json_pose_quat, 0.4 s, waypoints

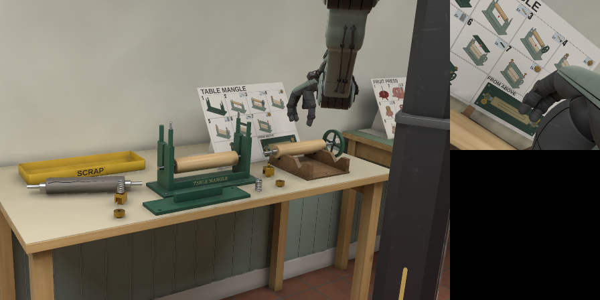R 378 -658 172, 0 1 -100, 87 -50 0, 63, tips 20 15 149, 31 97 150, 8 98 150, -13 48 79. Base. Camera -210 1130 558, 43 -86 -27, -89 -46 5
{"arm": {"position": [0.378, -0.658, 0.172], "rotation": [0.003, -0.866, -0.500, -0.001], "gripper": 0.063, "thumb": [0.020, 0.015, 0.149], "index": [0.031, 0.097, 0.150], "middle": [0.008, 0.098, 0.150], "ring": [-0.013, 0.048, 0.079]}, "base": [0.000, 0.000, 0.000]}

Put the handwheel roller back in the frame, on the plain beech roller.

{"arm": {"position": [0.370, -0.676, 0.111], "rotation": [-0.002, -0.866, -0.500, 0.001], "thumb": [0.019, 0.015, 0.149], "index": [0.031, 0.098, 0.150], "middle": [0.008, 0.097, 0.150]}, "base": [0.000, 0.000, 0.001]}
